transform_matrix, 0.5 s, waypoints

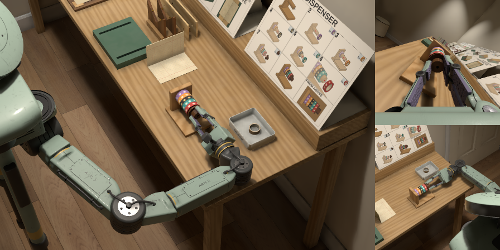R 699 -124 75, 4 100 0, 77 -3 64, 26. Base. Camera -11 -1215 1571, 34 55 -76, 85 -53 -1
matrix: -0.637 0.770 0.042 0.699 0.029 -0.031 0.999 -0.124 0.770 0.638 -0.003 0.075; gripper: 0.026
base: 0.000 0.000 0.000

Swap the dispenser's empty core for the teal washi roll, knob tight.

matrix: 0.378 0.925 0.043 0.699 -0.016 -0.040 0.999 -0.124 0.926 -0.379 0.000 0.075; gripper: 0.015
base: 0.000 0.000 -0.001
